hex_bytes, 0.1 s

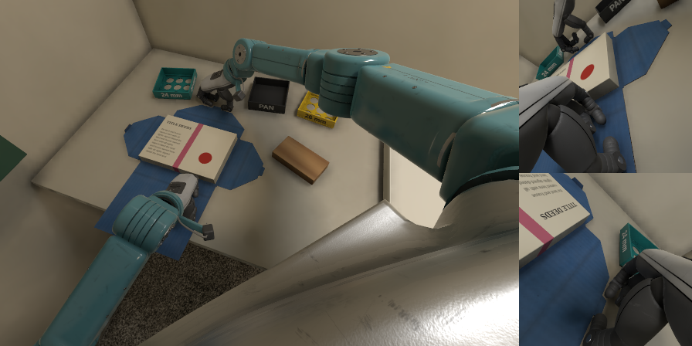R -130 551 547, -4 100 1, -94 -4 34, 15, tips 17 24 106, 18 65 107, 7 44 74. L -155 549 234, 0 100 5, 0 5 -100, 11, tips 18 -29 106, 18 -66 108, 6 -43 74. Base. Head -29 60. Camera 546, 0 87 50, 100 0 0

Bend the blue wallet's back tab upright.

800800800800800800D3D8008008008027F0800800800800800800800800800800E13800800800800800800800800800800800800800800
